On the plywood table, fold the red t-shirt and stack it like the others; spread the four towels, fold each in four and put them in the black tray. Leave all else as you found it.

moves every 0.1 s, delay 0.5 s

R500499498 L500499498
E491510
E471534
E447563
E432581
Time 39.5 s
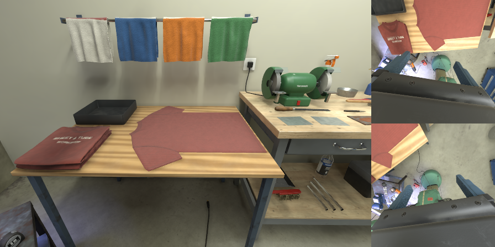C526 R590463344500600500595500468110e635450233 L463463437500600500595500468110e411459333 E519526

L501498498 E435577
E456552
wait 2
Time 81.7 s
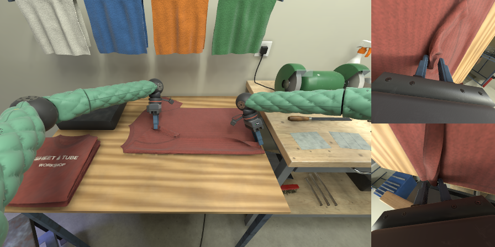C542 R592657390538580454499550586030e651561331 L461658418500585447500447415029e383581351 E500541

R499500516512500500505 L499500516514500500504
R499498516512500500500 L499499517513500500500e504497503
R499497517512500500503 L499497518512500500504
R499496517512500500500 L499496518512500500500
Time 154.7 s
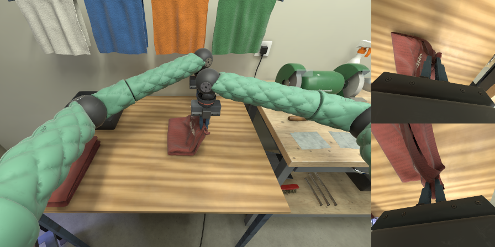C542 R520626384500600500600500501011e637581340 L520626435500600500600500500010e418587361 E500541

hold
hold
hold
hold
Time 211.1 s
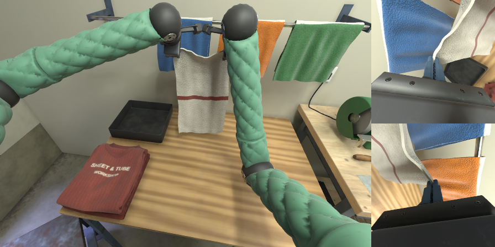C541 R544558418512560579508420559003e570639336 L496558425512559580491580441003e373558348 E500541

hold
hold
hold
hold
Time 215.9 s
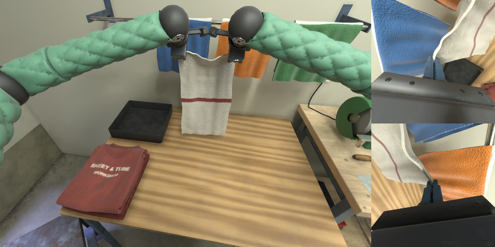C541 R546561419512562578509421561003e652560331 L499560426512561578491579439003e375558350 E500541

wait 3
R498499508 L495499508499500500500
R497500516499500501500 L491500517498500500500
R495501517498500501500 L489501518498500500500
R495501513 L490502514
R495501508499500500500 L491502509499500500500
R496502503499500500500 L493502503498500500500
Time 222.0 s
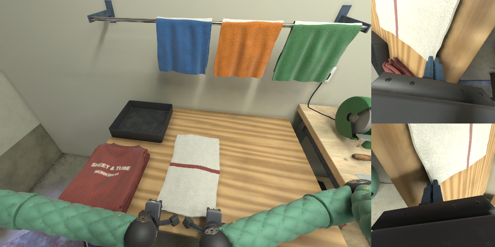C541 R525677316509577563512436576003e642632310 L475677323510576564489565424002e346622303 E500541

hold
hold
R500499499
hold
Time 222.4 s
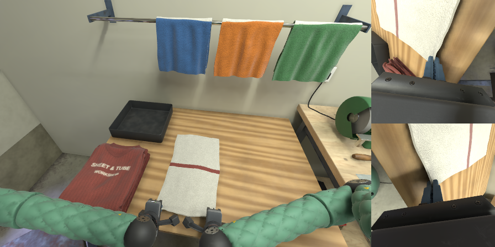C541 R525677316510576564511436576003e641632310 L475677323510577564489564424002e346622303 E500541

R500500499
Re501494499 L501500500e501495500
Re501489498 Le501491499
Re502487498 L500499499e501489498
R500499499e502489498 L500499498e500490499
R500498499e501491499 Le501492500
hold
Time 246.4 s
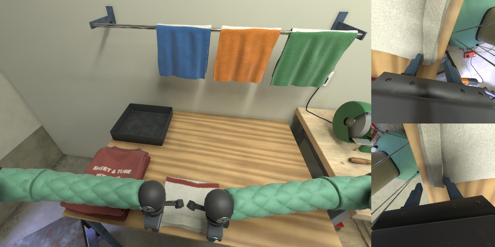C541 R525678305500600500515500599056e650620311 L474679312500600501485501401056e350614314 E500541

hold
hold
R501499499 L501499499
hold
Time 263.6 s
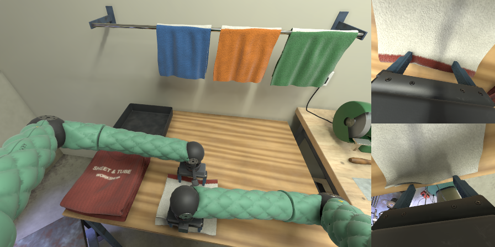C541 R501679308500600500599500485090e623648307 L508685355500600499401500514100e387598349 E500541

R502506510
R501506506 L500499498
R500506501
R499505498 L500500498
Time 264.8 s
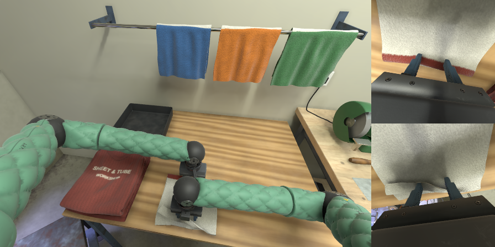C541 R502685316500600500599500485056e625647307 L508685354500600499401500514056e387598349 E500541

hold
L500500500
R500501498 L500501499
L500501499
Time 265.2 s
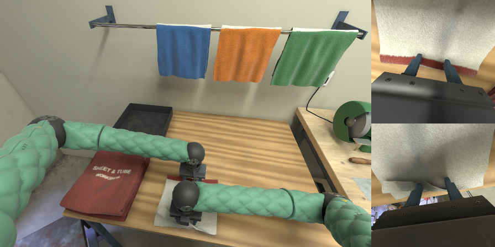C541 R501685313500600500599500485056e625648306 L508686354500600499401500514056e387599349 E500541

R500502499 L499501499
L499501499
L500501499
R500501499 L500501500
R500502499
L499501499
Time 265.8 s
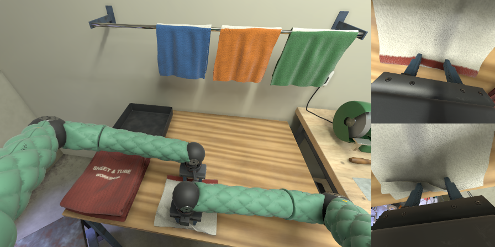C541 R501686313500600500599500485056e625648306 L508686354500600499401500514056e387599349 E500541

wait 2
R500501499500500499490 L499501500500500500490
R500502499500500499490 L499501500500500500490
R500502499500500500490 L500501499501500500490
R500501499500500500503
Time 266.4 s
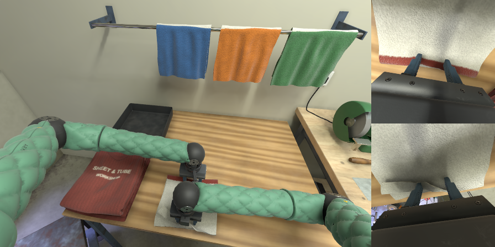C541 R501686313500600500599500485056e625648306 L508687354500600499401500515056e387599349 E500541

R500502499500500499494 L500501499500500500494
R499502499500500499490
R499501499500500499490
R500502499 L499502499
R500502499499500500494 L499502499500500500490
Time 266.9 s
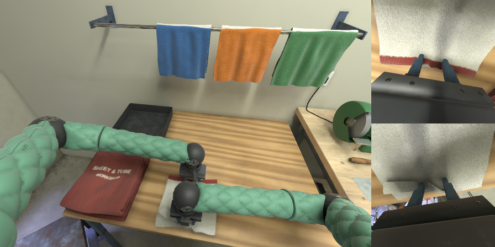C541 R501686313499600500599501485049e626648306 L508687354500600500401500515046e387599349 E500541

L500501499500500500490
R501502499500500499490 L500501500500500500495
R501502499500500499490 L500502500
R500502498500500499494 L500502500500500500490
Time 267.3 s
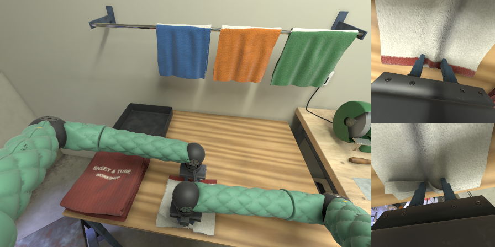C541 R501686313500600501599500485034e625648306 L508687354500600499401500514032e387599349 E500541

L500501499500500500490
R500502499500500500490 L499502499500500500492
R500502499500500500490
R500502498500500500492 L500502500500500499493
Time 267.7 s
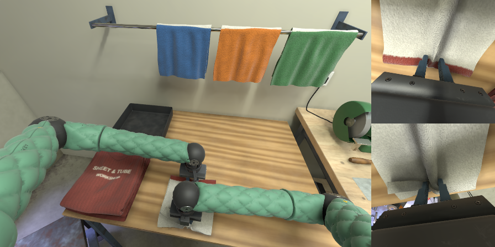C541 R501686313500600500599500485025e625648306 L508687354499600499401500514027e388599349 E500541

hold
R500502498499500499493 L500502500500500500494
R500502498499500499493 L500501500500500500494
R499502499500500500493 L500502500500500500495
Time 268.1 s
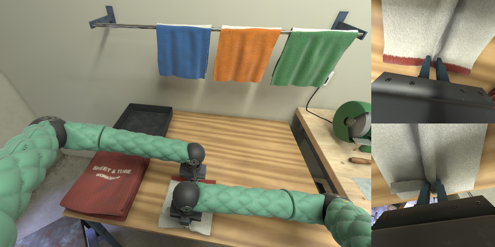C541 R501686313500600501599500485016e625648306 L508686354499600499401499514015e387599349 E500541

R500502498500500500493 L500502500501500500495
R500502498500500500494 L500502500501500500495
L500501500
hold
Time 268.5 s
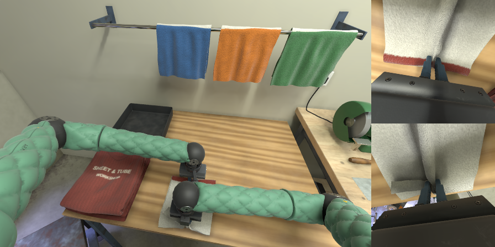C541 R501686313500600500599500485013e625648306 L508686354500600499401500514010e387599349 E500541

hold
hold
hold
R500499499500500500500
hold
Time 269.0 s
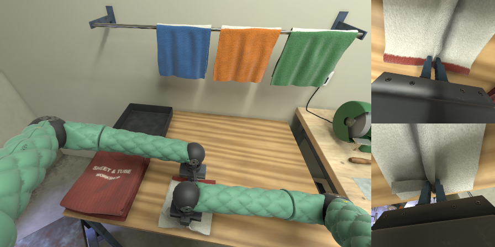C541 R501686313500600501599500485013e625648306 L508686354499600499401500514010e387599349 E500541

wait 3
R499501498500500500510
R499501498500500500507
hold
hold
R500500499500500500506
R500502498499499500500
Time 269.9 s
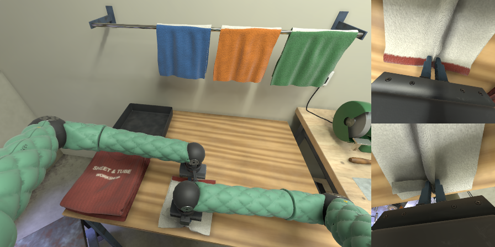C541 R501686314500600501599500484011e625648306 L508686354499600499401500514010e387599349 E500541

R499503498
hold
R499502498500500500508
hold
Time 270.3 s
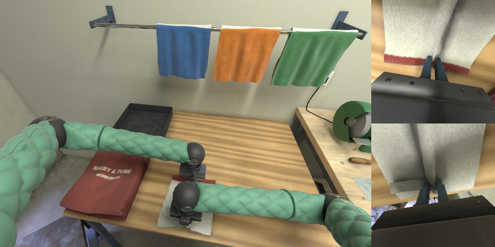C541 R502686313500600501599500484024e625648306 L508686354500600499401500514010e387599349 E500541

R499501499499500499507
hold
R499502499500500500508
hold
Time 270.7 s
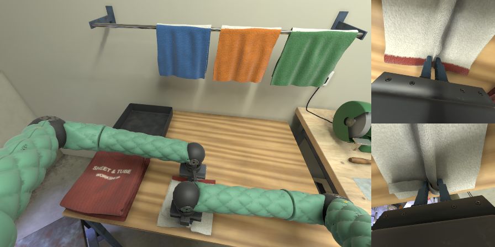C541 R501686313500600501599500485032e625648306 L508686354499600499401500514010e387599349 E500541

R500501499500499500507
hold
hold
R499497500
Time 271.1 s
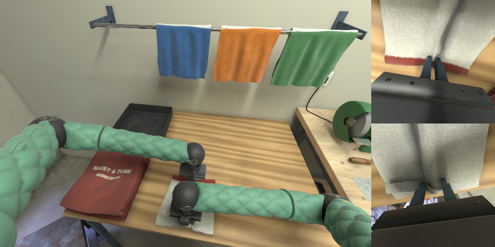C541 R501686313500600500599500485047e625648306 L508686354499600499401500514010e387599349 E500541

R499493501
R498490501
R498489502
R497492504
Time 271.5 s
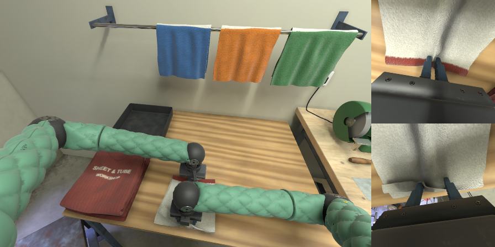C541 R501686314500600501599500485053e625648306 L508686354499600499401500514010e387599349 E500541

R495495506
R493497508
R491498509
R488498511
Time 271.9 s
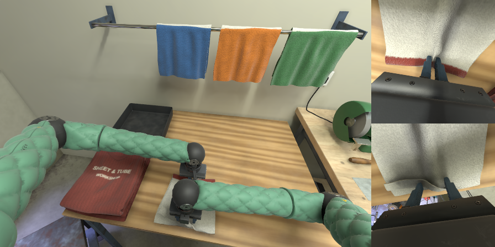C541 R501683314500600500599500485054e624648307 L508686354500600500401500514010e387599349 E500541

R486498513
R484498514
R482499515e483498514
R481499518
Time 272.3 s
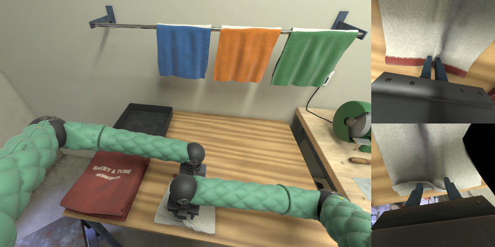C541 R498682318500600500599500485054e621648310 L508686354500600500401500514010e387599349 E500541

R482498517
R490499510
hold
L500502499500500500500
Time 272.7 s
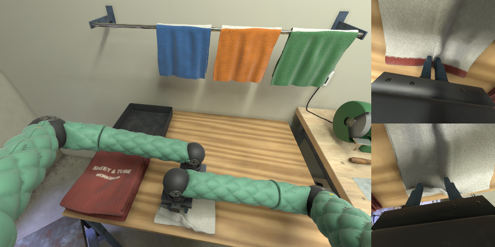C541 R490681325500600500599500485054e614648315 L509686354500600500401500514010e388599349 E500541

hold
R500499499
R501499497
R509498487
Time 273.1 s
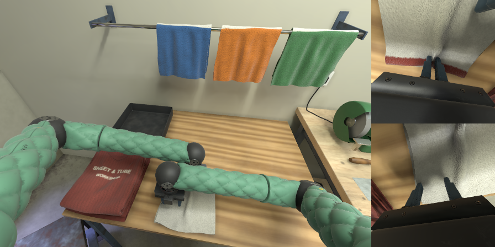C541 R487681329500600500599500485054e610648318 L509686354500600500401500514010e388599349 E500541

R516498477
R518498473
R517499476
R515499480
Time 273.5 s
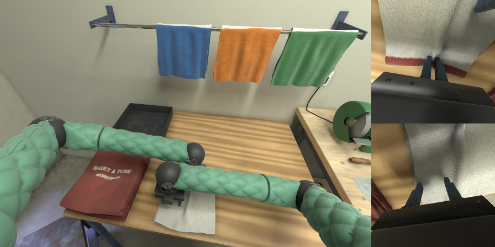C541 R487681329500600500599500485054e610648318 L509686354500600500401500514010e387599349 E500541

R513499482e513498493
R510499485e511497495
R507499489
R506502491
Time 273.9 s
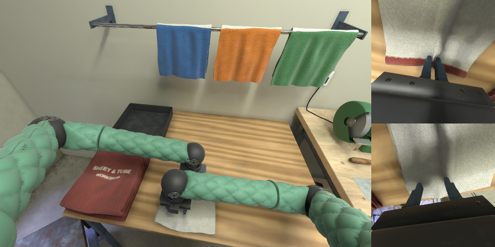C541 R494681318500600501599500485054e616649312 L508686354500600500401500514010e387599349 E500541

R505505493500500500503
R504509495
R502510497
R501506498
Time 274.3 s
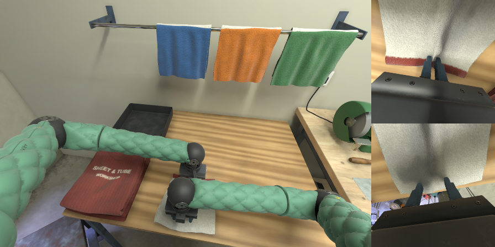C541 R499681312500600500599500485054e621649309 L508686354500600500401500514010e387599349 E500541

hold
R500499499500500500497
R500499499500500500509
hold
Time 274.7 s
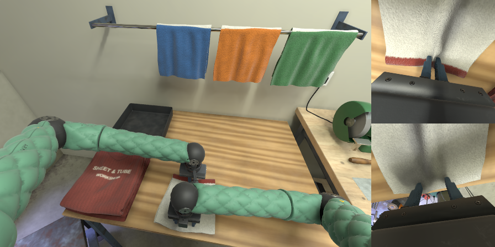C541 R500685311500600500599500485057e623649306 L508686354500600500401500514010e387599349 E500541

hold
hold
R500500499
R500502499
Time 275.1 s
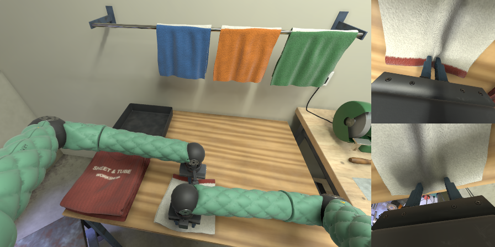C541 R500685311500600500599500485054e624649306 L508686354500600500401500514010e387599349 E500541

R500502500
R499502500
R499502499
R500502499
R500502499
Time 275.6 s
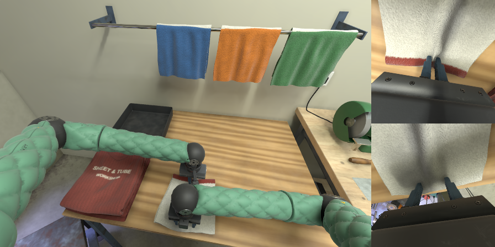C541 R500686311500600500599500485056e624649306 L508686354500600500401500514010e387599349 E500541

hold
hold
R500501499500500500490
R500502499500500500490
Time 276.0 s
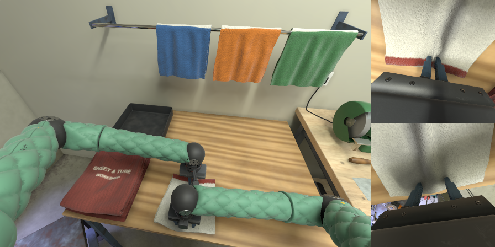C541 R500687311500600500599500485056e624650305 L508686354500600500401500514010e387599349 E500541

R500502500500500500490
hold
R500501499500500500494
R500502500
R500502500
hold
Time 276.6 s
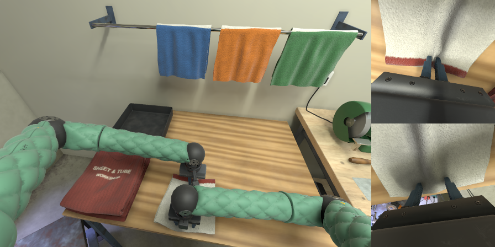C541 R500687311500600500599500485046e624650305 L508686354500600500401500514010e387599349 E500541

R500502500500500499492
hold
R500502500500500500493
hold
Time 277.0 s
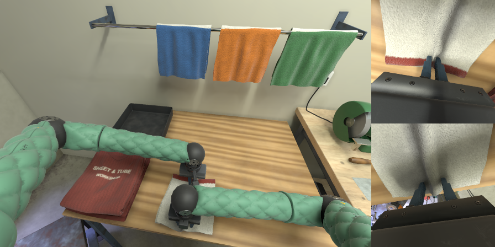C541 R500687311500600500599500485040e624650305 L508686354500600500401500514010e387599349 E500541

R501501500500501500492
hold
R500502500500500500492
hold
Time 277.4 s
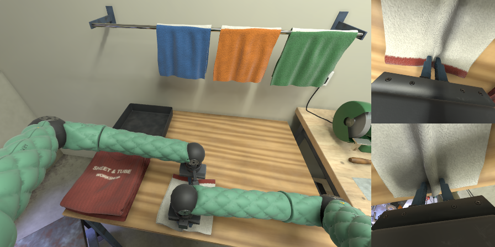C541 R500687311500600500599500486026e624650306 L508686354500600500401500514010e387599349 E500541

R500502500500500500493
hold
R500503499500500500494
R500502499500500500494
